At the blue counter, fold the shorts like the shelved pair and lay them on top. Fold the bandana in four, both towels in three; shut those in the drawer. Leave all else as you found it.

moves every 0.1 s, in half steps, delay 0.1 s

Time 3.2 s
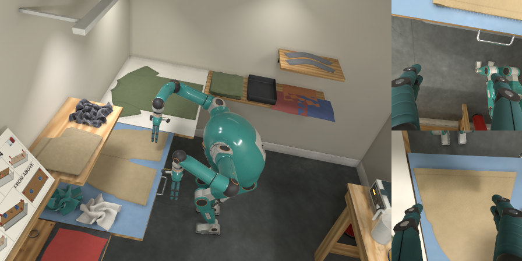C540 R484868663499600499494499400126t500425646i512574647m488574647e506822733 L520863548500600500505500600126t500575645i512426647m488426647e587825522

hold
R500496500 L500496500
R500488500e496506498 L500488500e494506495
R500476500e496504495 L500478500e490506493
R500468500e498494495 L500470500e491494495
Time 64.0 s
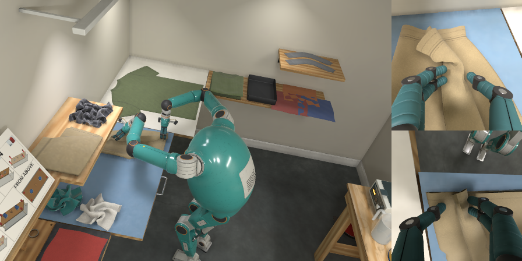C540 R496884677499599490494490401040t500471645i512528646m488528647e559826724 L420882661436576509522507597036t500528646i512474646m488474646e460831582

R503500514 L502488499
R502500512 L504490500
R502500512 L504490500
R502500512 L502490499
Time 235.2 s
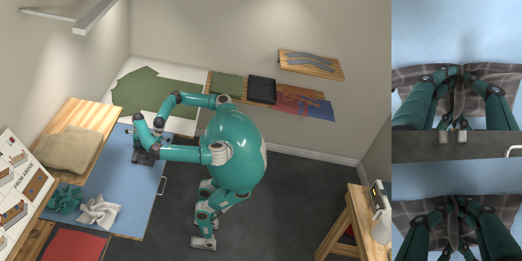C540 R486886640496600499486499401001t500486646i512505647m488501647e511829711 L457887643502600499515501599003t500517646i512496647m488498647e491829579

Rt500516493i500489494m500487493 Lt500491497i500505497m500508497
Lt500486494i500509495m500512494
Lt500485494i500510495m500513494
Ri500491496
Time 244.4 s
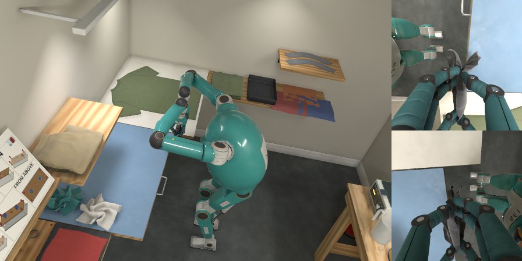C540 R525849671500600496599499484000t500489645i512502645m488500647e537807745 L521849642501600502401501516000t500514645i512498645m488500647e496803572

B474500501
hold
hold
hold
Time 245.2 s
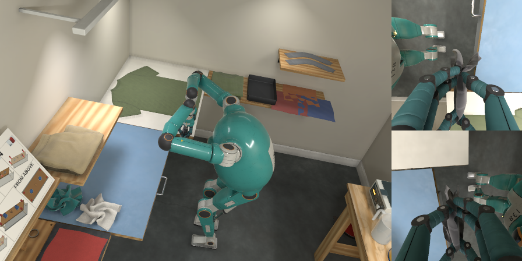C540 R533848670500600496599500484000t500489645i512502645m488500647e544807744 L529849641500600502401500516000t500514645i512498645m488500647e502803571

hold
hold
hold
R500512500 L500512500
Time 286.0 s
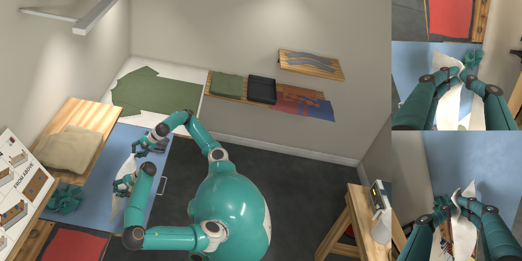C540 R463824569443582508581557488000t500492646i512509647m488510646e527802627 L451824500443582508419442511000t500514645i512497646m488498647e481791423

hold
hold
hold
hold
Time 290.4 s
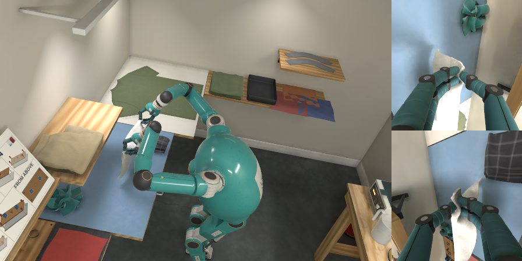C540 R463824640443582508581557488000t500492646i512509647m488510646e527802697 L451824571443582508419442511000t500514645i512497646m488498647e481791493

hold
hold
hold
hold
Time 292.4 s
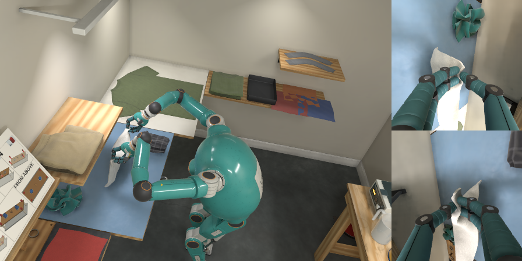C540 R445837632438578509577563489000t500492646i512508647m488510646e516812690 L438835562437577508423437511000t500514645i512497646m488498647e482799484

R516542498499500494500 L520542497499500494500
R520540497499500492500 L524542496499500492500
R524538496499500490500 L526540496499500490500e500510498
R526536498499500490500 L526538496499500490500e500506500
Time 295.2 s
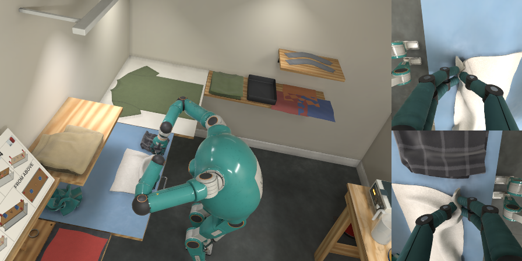C540 R487880626478597503596523486000t500493646i512509647m488510647e523829695 L480880556478597503403478513000t500513645i512497646m488498648e482819481

R504502499500500498500 L502502500
R508506499499500496500 L506506499499500496500
R514508498499500494500 L512508496497500494500
R518510497499500494500 L516510496497500494500
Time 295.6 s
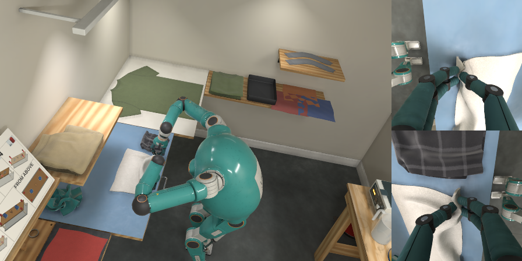C540 R488881626480598503597521486000t500493646i512509647m488510647e523829695 L481881556480598503403480513000t500513645i512497646m488498648e482819481

R522510499499500492500 L518512497499500492500
R522510499499500492500 L518512497499500492500
R516508498499500494500 L514508496499500494500
R510508499 L510506497499500496500
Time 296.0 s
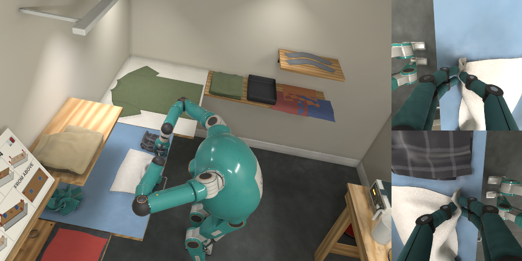C540 R493883625485599502598515486000t500493646i512509647m488510647e523830695 L485884555485599502402485514000t500513645i512497647m488497648e482821481

R506504499500500498500
hold
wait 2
Rt500513493i500491496m500491496 Lt500488495i500507496m500510495
Rt500498498i500504499m500504499 Lt500501498i500493499m500494498
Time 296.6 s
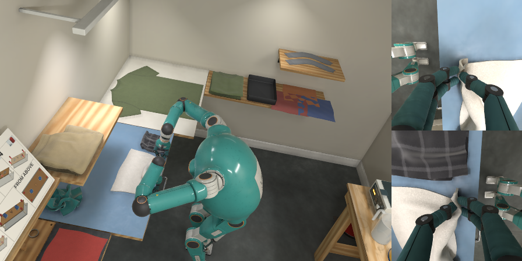C540 R493883625486599502598514486000t500493646i512509647m488510647e524830695 L486884555486599502402486514000t500513645i512497647m488497648e482821481

Rt500480500i500519500m500518500 Lt500515500i500478500m500477499
Rt500478500i500523500m500520500 Lt500521501i500474501m500472500
Rt500477500i500520500m500519500 Lt500519501i500478500m500476500
Rm500510500 Lt500510500i500487500m500486500
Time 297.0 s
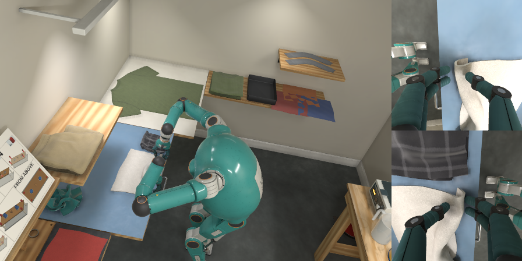C540 R493883625486599502598514486040t500472646i512529647m488529647e524830695 L486884555486599502402486514041t500531645i512473647m488473647e482821481

Rt500494500i500504500 Lt500503500
hold
R500498500 L500498500m500499500
hold
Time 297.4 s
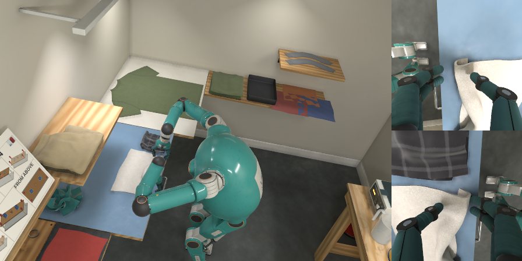C540 R493883625486599502598514486050t500466646i512533647m488533647e524830695 L486884555486599502402486514050t500534645i512468647m488467647e482821481

R500498500 L502498500
R502498500
L500498500
R500498500 L500498500
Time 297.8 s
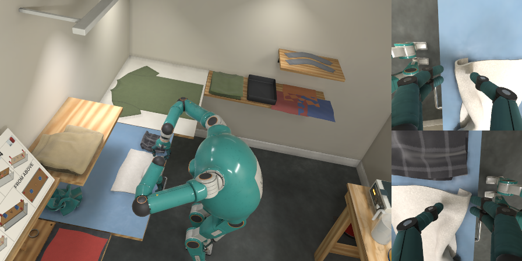C540 R494883625486599502598514486050t500466646i512533647m488533647e524830695 L486884555486599502402486514050t500534645i512467647m488467647e482821481

R500498500 L500498500
hold
R500498500 L502498500
hold
R502498500 L500498500
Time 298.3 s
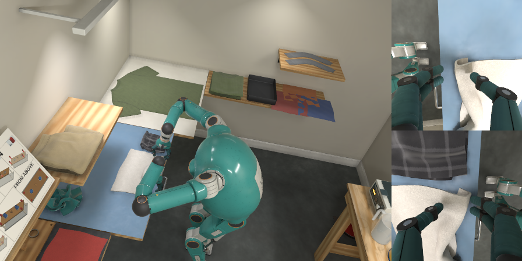C540 R494883625486599502598514486050t500466646i512533647m488533647e523830695 L486883555486599502402486514050t500534645i512467647m488467647e482821481

L500498500
R500498500
R500498500 L502498500
hold
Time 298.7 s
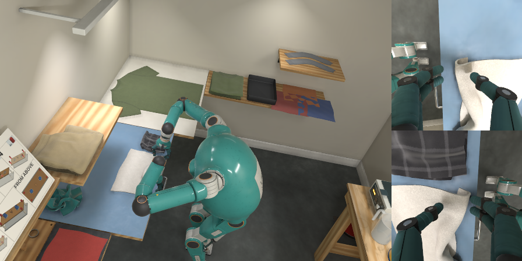C540 R494882625486599502598514486050t500466646i512533647m488533647e523830695 L486883555486599502402486514050t500534645i512467647m488467647e482820481

hold
hold
R496498501t500492500i500508500m500508500 L494496503t500508500i500491500m500492500
R490494499500500498500t500484500i500516500m500517500 L489494506500500498500t500517500i500483500m500483500
R484490498499500496500t500482500i500518500m500519500 L481492507499500496500t500519500i500481500m500481500
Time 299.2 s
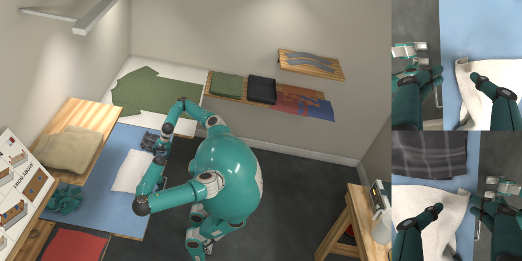C540 R494882625486599502598514486053t500464646i512535647m488534647e523830695 L486882555486599502402486514053t500535645i512466647m488466647e482820481

R479488497499500496500 L475490508499500496500e497486507
R477488497499498496500 L475488510499500496500
R477488497499498496500 L475488510499500496500
R477488497499500496500 L475488510499500496500
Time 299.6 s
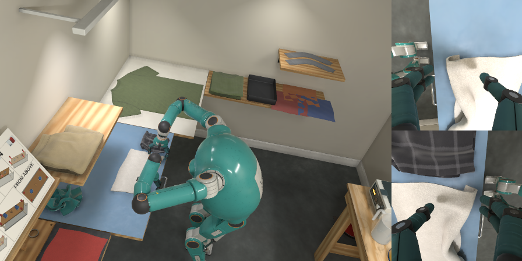C540 R490879625489599501598511486088t500447646i512552647m488552647e521828694 L481880557489599501402489514089t500554646i512448647m488448647e481818482

R477488497499500496500i500501500 L473488510499500496500
R475492498501500496500 L473490510499500496500
R475494498 L473492510499500496500
R473496498499500496500 L471496510
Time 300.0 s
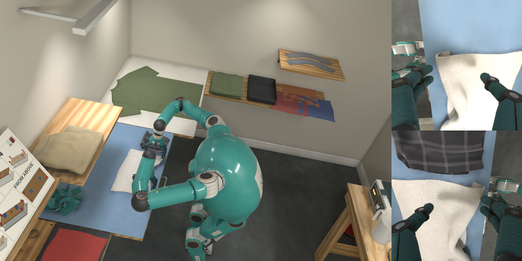C540 R484877624492600501599508487089t500447646i512552647m488553647e518828691 L476878559492600501401492514090t500554646i512447647m488447647e481817484

R472498500 L471498510502500498500
R472502500499500496500 L473502508499500496500
R471506498 L473506508499500496500
R471506498500500498500 L471506510499500496500
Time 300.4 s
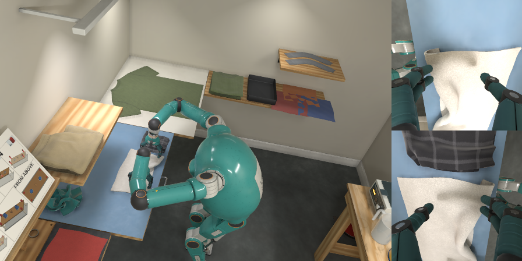C540 R479877624495600501599505486089t500447646i512553647m488553647e516828689 L470877561495600501401495514090t500554646i512447647m488447647e480817487

R471506498500500498500 L473506510
R472508500499500496500 L473506508500500498500
R472508500 L473508508500500498500
R471506498500500498500 L473508510499500496500
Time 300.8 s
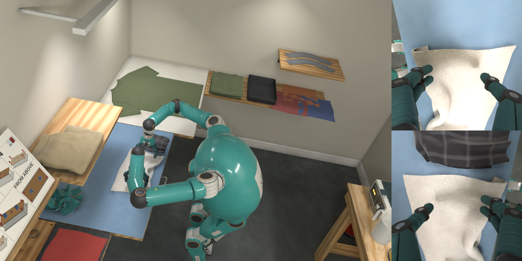C540 R472878624498600501599502487089t500447646i512553647m488553647e513829686 L464878563498600500401497514090t500554646i512447647m488447647e479818490

R471506498500500498500 L473506510
R476506500500500498500 L477504507500500498500
R484504498500500498500 L484504504
R492502499 L492502503
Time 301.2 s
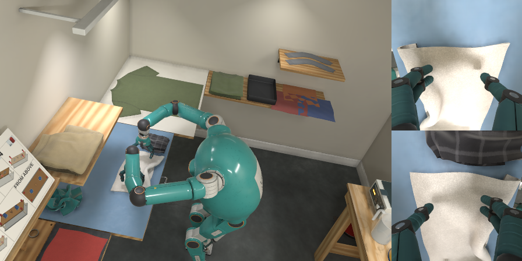C540 R466880623500600500599500487089t500447646i512553647m488553647e510829682 L458880565500600500401500514090t500554646i512447647m488447647e478819493

R498500500
hold
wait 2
R498508500 L500506500
R498514500 L498514500
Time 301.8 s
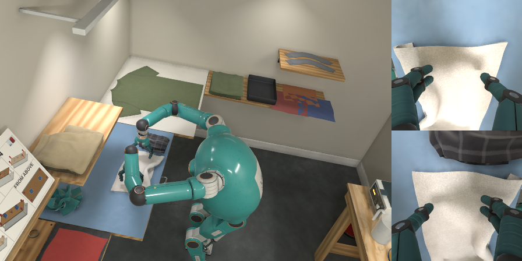C540 R465880623500600500599500486089t500447646i512553647m488553647e510829682 L457880565500600500401500514090t500554646i512447647m488447647e477820494

R498516500 L498518500500500498500
R498514500 L498516498
R500516500e502500502 L498516498
R500514500 L500514500
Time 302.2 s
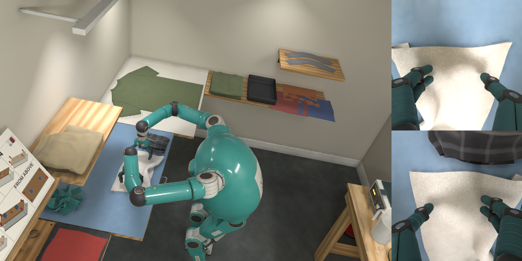C540 R465883623500600500599500486089t500447646i512553647m488553647e510831682 L457883565501600500401501514090t500554646i512447647m488447647e477821494

R498508500498502500500 L500510500
hold
hold
hold
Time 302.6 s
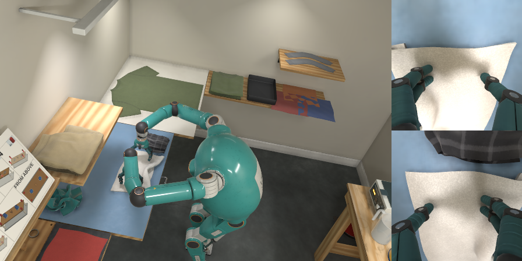C540 R465885623500600500599500486089t500447646i512553647m488553647e510831682 L457886565501600500401501514090t500554646i512447647m488447647e478822494

hold
hold
R502500500
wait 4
R500502500 L500502500
L500504500
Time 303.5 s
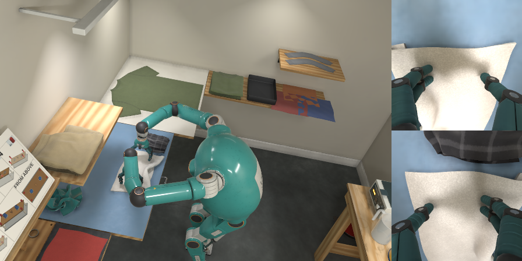C540 R465885623500600500599500486089t500447646i512553647m488553647e511831682 L457886565501600500401501514090t500554646i512447647m488447647e478822494

R500504500 L500504500
R500504500 L500504500
R500504500 L500504500
hold
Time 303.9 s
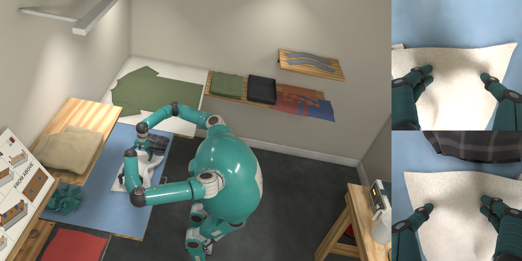C540 R465886623500600500599500486089t500447646i512553647m488553647e511831682 L456886565501600500401501514090t500554646i512447647m488447647e478823494

R500502500 L500502500
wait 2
Rt500499500
R496502501 L498502500
R494502501t500499499 L494502501
R490502501 L490502501
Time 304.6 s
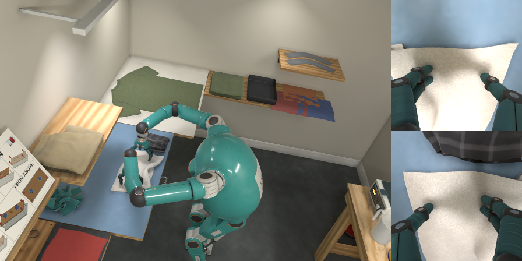C540 R465886623500600500599500486090t500446646i512553647m488553647e511832682 L456887565501600500401501514090t500554646i512447647m488447647e478823494

R486504502 L486502502m500501500
R482504503 L482504503
R478502503 L478504503
R476502504 L476502504m500502500
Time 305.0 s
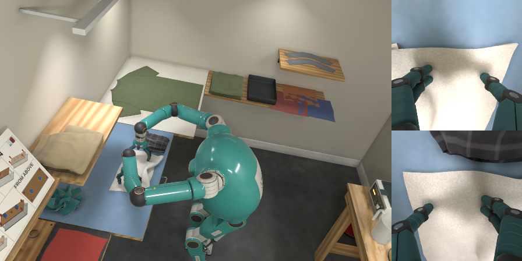C540 R462886624500600500599499486090t500446645i512554647m488554647e510832681 L454887565501600500401501514090t500554645i512447647m488446647e477823495

R474504504 L474504504i500501500
R472504504m500499500 L472504504
R472502504t500498501 L472504504
R472504504 L472504504
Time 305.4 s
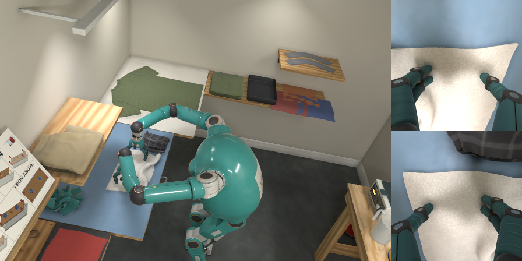C540 R457886624501600499599499486090t500446645i512554647m488554647e508831678 L449887566501600500401501514090t500554645i512447647m488447646e477823498

R470504504 L470504504m500502500
R472504504i500499500 L470504504i500501500
R474504504 L472504504t500502500
R476504504 L476504504
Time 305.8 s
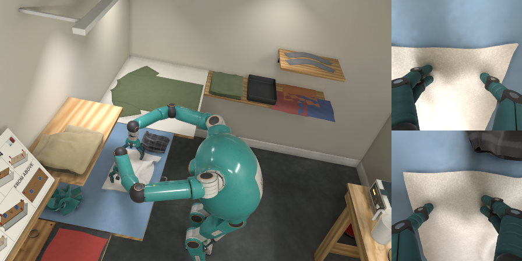C540 R451886625500600499599500486090t500446646i512554647m488553647e506831675 L443887567501600500401501514090t500554645i512447647m488447646e476823501

R480504503i500499500m500499500 L478504503
R484504502 L484504502
R488504502 L488504502
Ri500499500
